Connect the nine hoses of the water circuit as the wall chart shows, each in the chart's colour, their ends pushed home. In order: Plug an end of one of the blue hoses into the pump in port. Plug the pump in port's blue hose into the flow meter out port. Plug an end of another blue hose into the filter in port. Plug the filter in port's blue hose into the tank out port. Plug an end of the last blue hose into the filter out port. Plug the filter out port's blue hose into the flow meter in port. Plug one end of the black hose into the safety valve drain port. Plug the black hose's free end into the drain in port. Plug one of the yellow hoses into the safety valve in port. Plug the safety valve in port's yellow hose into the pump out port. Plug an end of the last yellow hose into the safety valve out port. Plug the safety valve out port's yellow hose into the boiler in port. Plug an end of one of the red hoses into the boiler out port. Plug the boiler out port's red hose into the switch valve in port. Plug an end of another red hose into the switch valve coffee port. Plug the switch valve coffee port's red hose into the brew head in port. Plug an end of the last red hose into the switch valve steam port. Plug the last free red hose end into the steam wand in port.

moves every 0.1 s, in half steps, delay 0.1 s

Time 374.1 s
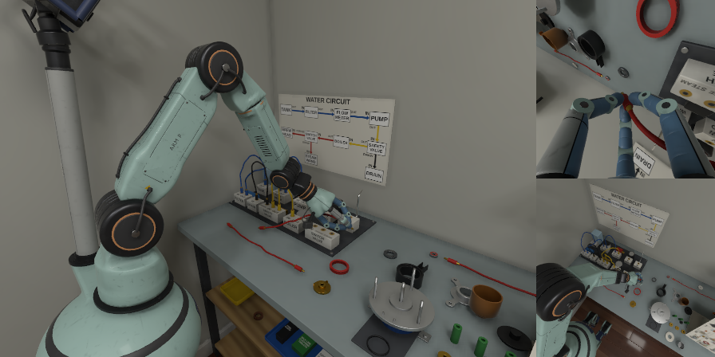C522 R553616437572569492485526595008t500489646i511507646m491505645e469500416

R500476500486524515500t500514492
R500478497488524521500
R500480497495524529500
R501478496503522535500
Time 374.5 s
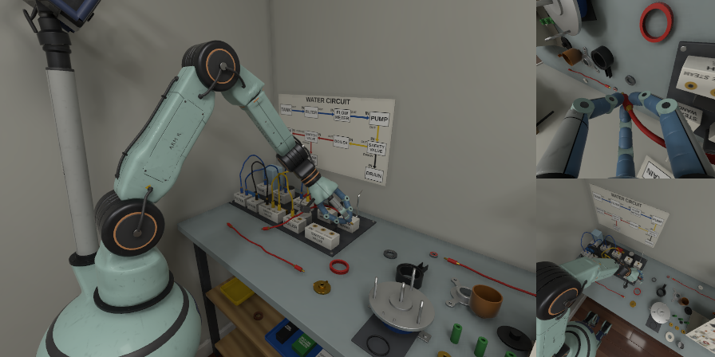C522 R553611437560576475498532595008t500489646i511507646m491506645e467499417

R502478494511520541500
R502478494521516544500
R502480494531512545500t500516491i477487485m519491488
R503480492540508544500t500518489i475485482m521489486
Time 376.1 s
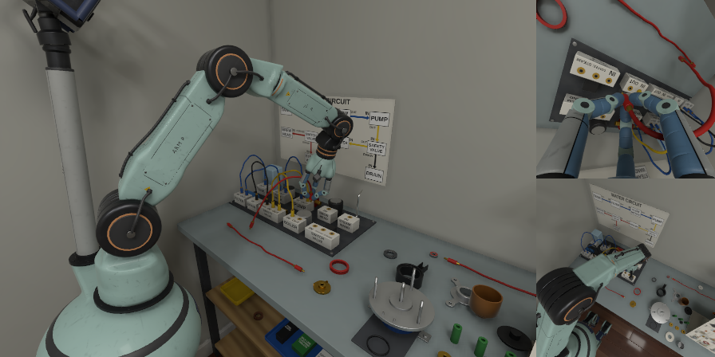C522 R529603461476595519436470571008t500489646i511508647m491506645e475502412

R484574553t499517490i476486483m520490487
R482560552t499519489i474484480m523489485
R482542546t499519488i473484479m524489484
R482530542t499517490i475485482m521490487
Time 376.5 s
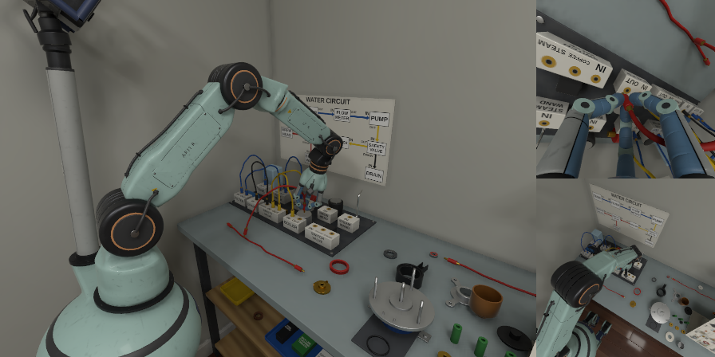C522 R525618472475595518436470570007t500489646i511508647m491506645e479510420

R483524538t499513492i479488486m516493490
R488518529t499513493
R492510517t499513493
R497504508t499513492
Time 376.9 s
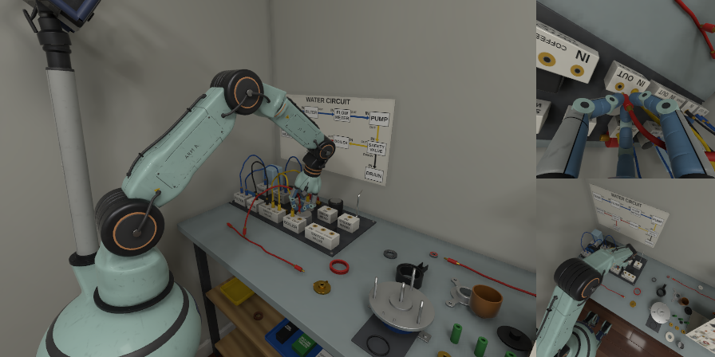C522 R522622479475595518436470570008t500489646i511508647m491506645e479513425

hold
hold
hold
hold
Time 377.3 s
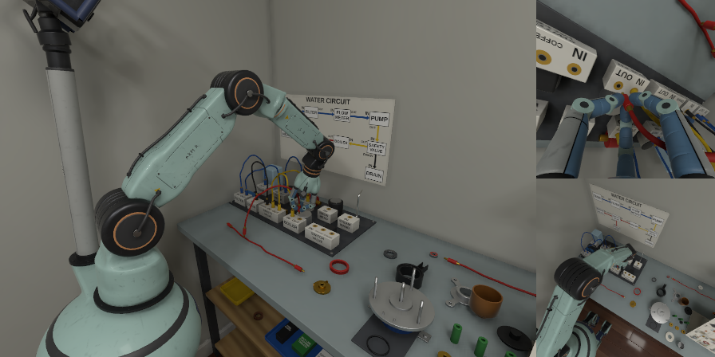C522 R522623480476595518436470570008t500489646i511508647m491506645e479514425

R501510498t499515492i478487484m518493489
R502522497
R501524498
R500518497
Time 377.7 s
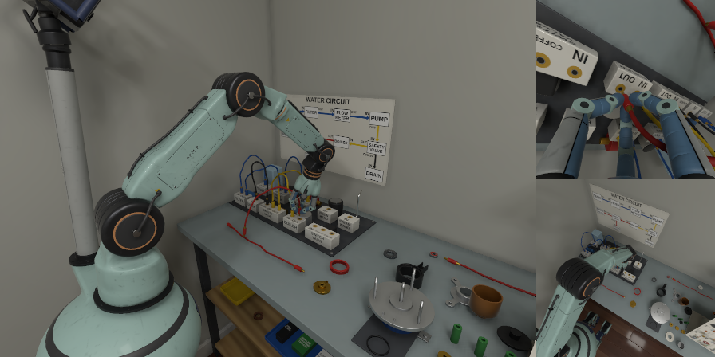C522 R522626480476595518436470570008t500489646i511508646m491506645e480515426

hold
R500502500
hold
hold
R500504500
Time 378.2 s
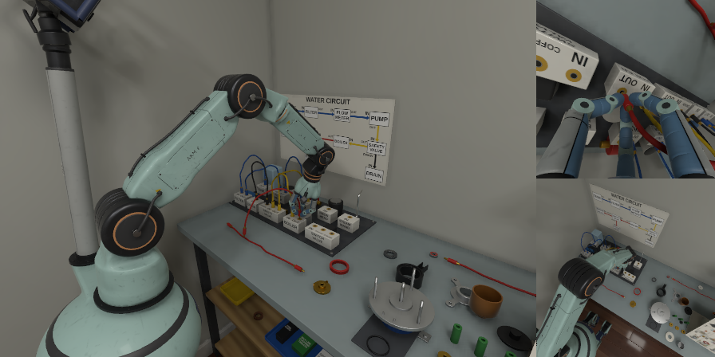C522 R522627480476595518436470570008t500489646i511508646m491506645e481516426

R500506503
R500508503
R500508503
R500508503t499515492i477487484
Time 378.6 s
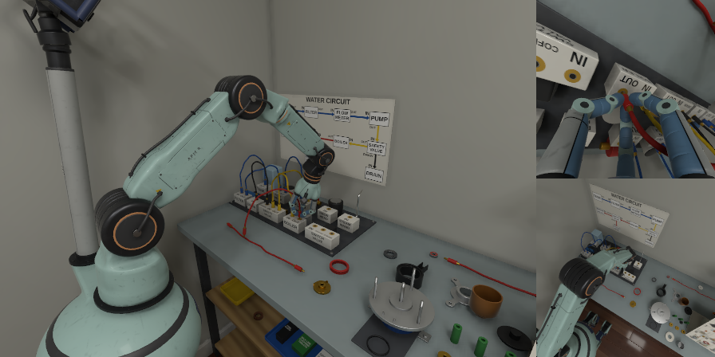C522 R522629480476595518436470570008t500489646i511508646m491506645e481517426

R500508503t499517490i475485481m521491487
R499508502t499519489i472484479m523490485
R499510502t499521487i470482476m526488482
Rt499521487
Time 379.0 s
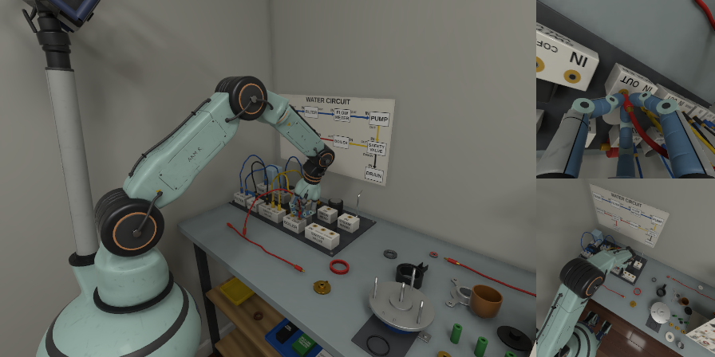C522 R522629480476595518436470570007t500490645i510508646m491506645e481517427

Rt499520488
Rt498520488
Rt498520488
R499508502t498520488
R499512502t498520488m526489482
R499516502t498520488
R499520502500502500500t498520488i471482476
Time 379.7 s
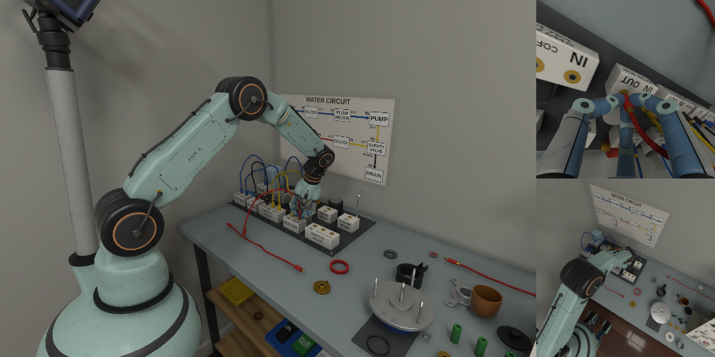C522 R522630480476595518436470570007t500490645i510508646m491506645e481517427

R499522502t498519488m526488482
Rt500520488i473481478m525484480
hold
R498518503
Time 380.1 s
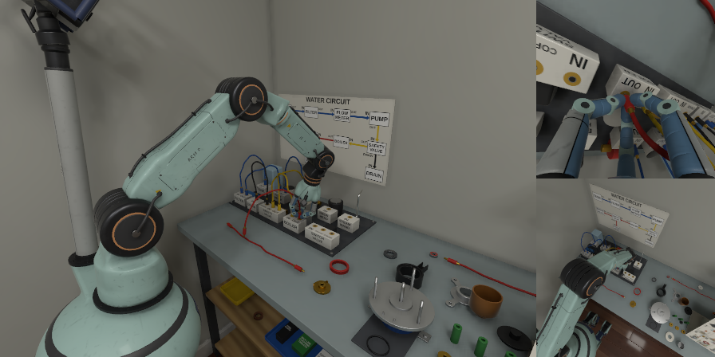C522 R523630480476595519436470571007t500491645i510509646m491507645e482518427

hold
R498516503t500519488i473482479m524484481
R498506503t500518489i474482480m523485482
R498496503t500514493i480486487m518489488
R499494502t500505498i493495497m507496497
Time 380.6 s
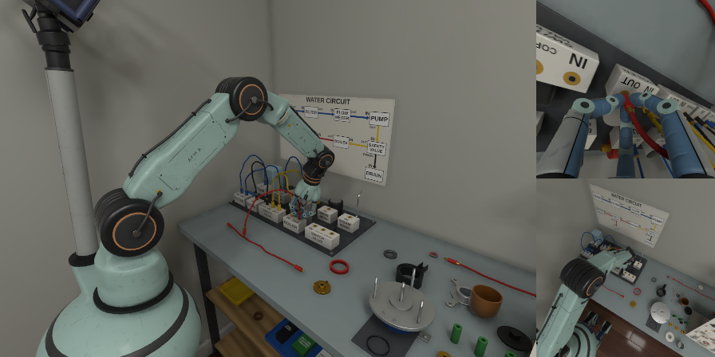C522 R522630480476595519436470571007t500490645i511508646m491506645e482518427

R499496502t500500499i500501500m500501500
Rt500498499i502503500m498503500
hold
Rt500500499
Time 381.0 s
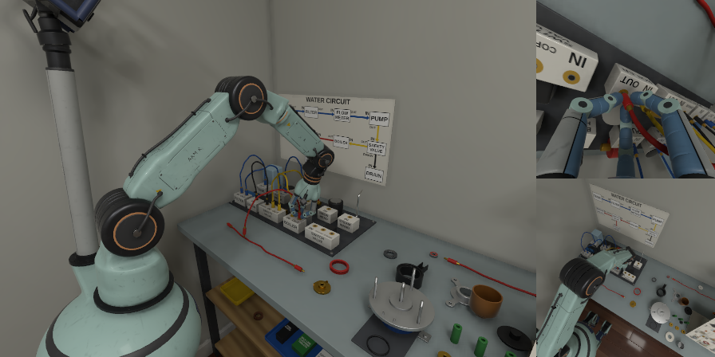C522 R522629480476595519436470571012t500487646i513509647m489507646e481517427

hold
hold
hold
R496496502t500501499
R495488503
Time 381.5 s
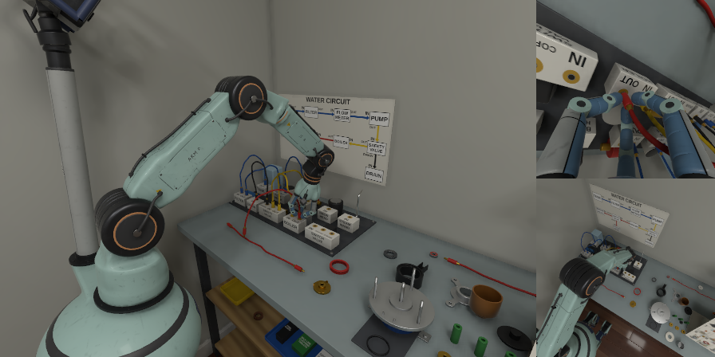C522 R522629480476595519436470571014t500487645i513511647m489509646e481517427

R495478503
R496474502t500503499
R499482502
R500494500
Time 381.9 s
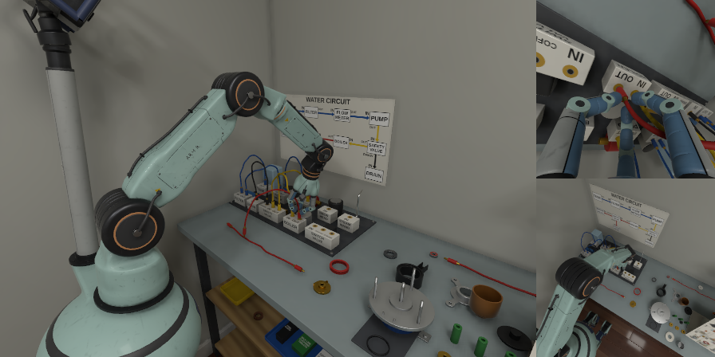C522 R521625481476595519436470571014t500486645i513511647m489509646e480515426

Rt500502499
Rt500497501i497495500m501497501
Rt500496502
Ri497496500m502497501
Ri496497500m504497500
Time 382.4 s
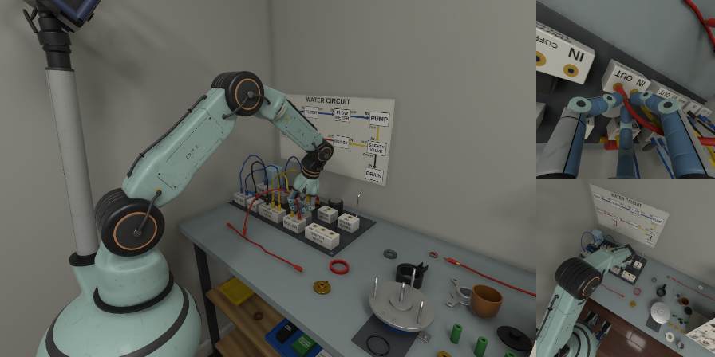C522 R521624481476595519436470571012t500486645i512507647m489507646e479514426

Ri495497500m504498500
Rt500499500m505497500
Ri495497499m504497500
Ri499499499m505497500
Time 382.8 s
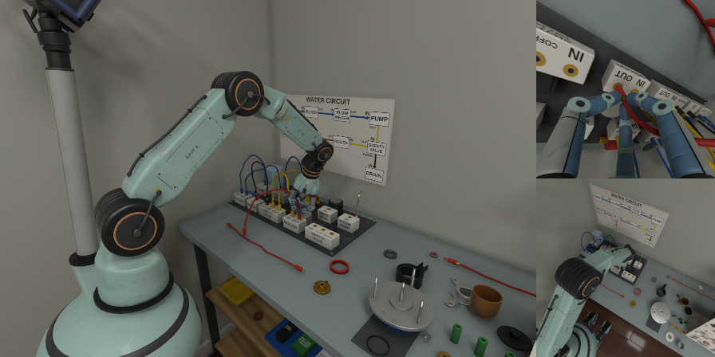C522 R521624481476595519436470571007t500484646i508505647m492504647e479514426

Rt500501500i497498499m503499499
Rt500508497i488494493m511494493
Rt500516493i479489486m519489485
Rt500517491i477488483m522488483
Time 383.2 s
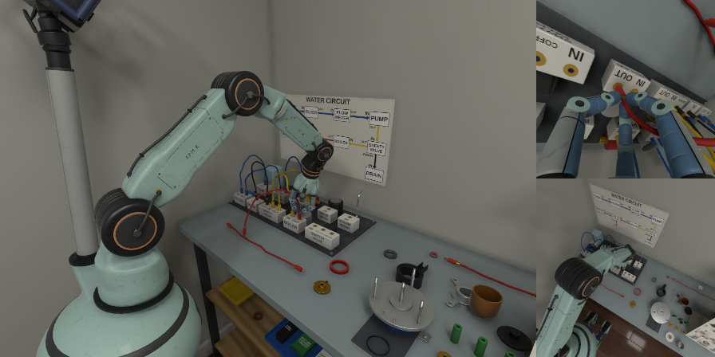C522 R521624481476595519436470571005t500484646i508503647m494503647e479514426

Rt500512493i481490487m518491487
R501504498t500514493i479489486m519489486
R502510497i478489485m520489485
R502516497t500516492i477488484m521488484
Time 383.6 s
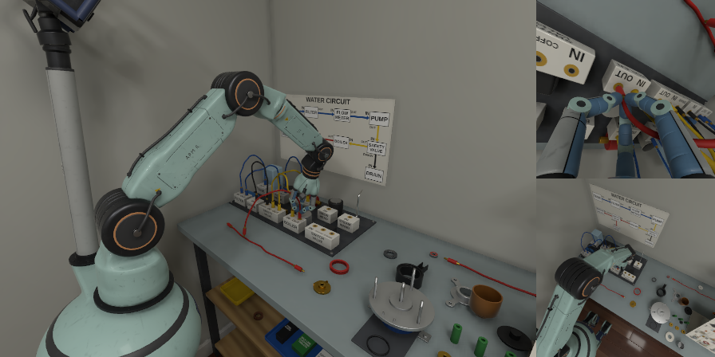C522 R522624480476595519436470571002t500486645i507503646m495502646e479514426

R500524500t500517490i475487481m523487481
R497530500t500517491
R497536500i475486482
Rm522486482
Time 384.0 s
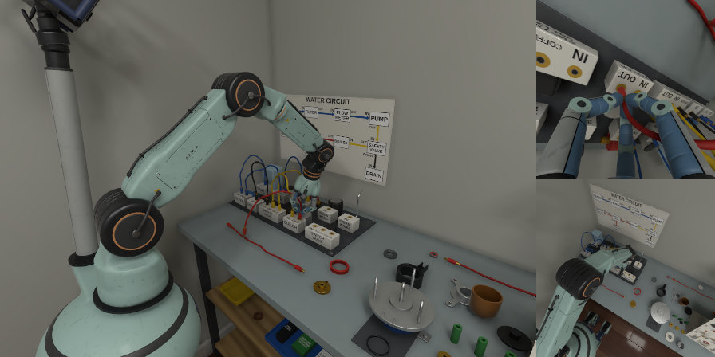C522 R523625480477595519436470571001t500488645i507504646m496503646e480515426

hold
hold
hold
R494522501
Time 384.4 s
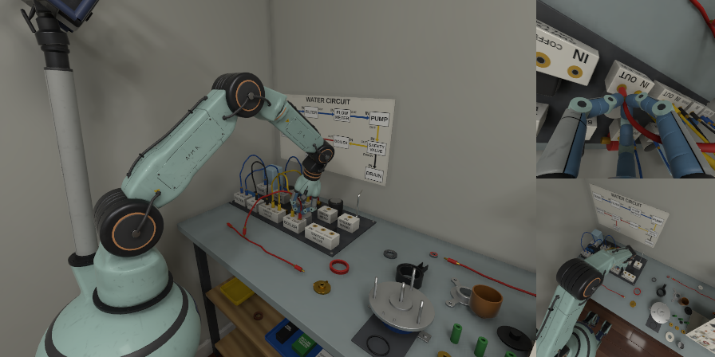C522 R523626480477595519436470571001t500488644i506505646m496504645e480515426

R494512501
R493510502
R492512504
R492520504
